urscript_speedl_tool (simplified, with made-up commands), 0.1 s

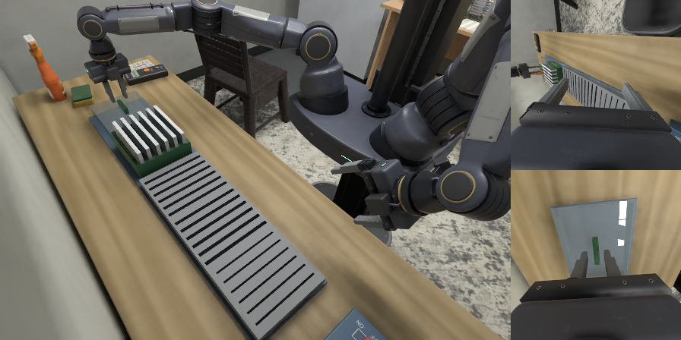R -425 545 826, 0 100 0, 77 0 64, 30. L 196 469 374, -45 71 54, 45 70 -55, 103. Base. Camera 1449, 1 73 68, 100 -2 0

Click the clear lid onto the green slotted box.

right: speedl(in_tool([-0.014, 0.005, 0.051, 0.00, 0.00, 0.00]), a=5)
right: rq_move(186)
left: speedl(in_tool([0.000, 0.000, 0.000, 0.00, 0.00, 0.00]), a=5)
left: rq_move(15)
set_base([0.000, 0.000, 0.00])
